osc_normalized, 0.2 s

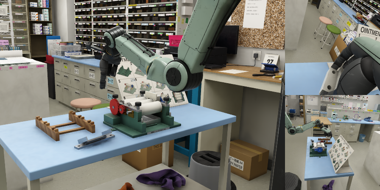R 653 -277 176, 24 -3 -97, 41 -90 13, 35, tips 20 18 149, 20 91 150, 8 54 76, -13 51 68. Base. Camera -34 867 420, 39 -89 -22, -92 -40 2

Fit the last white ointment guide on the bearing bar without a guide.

[-0.245, 0.144, 0.049, 0.007, 0.000, 0.329, 0.66, 0.000, 0.000, 0.000, 0.000, 0.000, 0.000, 0.000, 0.000, 0.000, 0.000, 0.000, 0.000, 0.000, 0.000, 0.000]
